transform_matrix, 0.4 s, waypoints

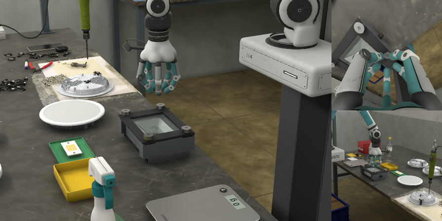R 397 -173 139, 0 0 -100, -98 17 0, 32, tips 0 -24 146, 23 -8 146, 14 19 146, -14 20 146, -23 -7 146. Camera 1080 1187 716, -42 -82 -39, -89 46 0
matrix: -0.174 -0.985 -0.003 0.397 -0.985 0.174 0.001 -0.173 0.000 0.003 -1.000 0.139; gripper: 0.032; thumb: 0.000 -0.024 0.146; index: 0.023 -0.008 0.146; middle: 0.014 0.019 0.146; ring: -0.014 0.020 0.146; little: -0.023 -0.007 0.146

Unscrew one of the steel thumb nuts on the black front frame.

matrix: -0.174 -0.985 -0.003 0.394 -0.985 0.174 0.001 -0.172 0.000 0.003 -1.000 0.127; gripper: 0.035; thumb: 0.000 -0.026 0.146; middle: 0.015 0.020 0.146; ring: -0.015 0.020 0.146; little: -0.023 -0.008 0.146
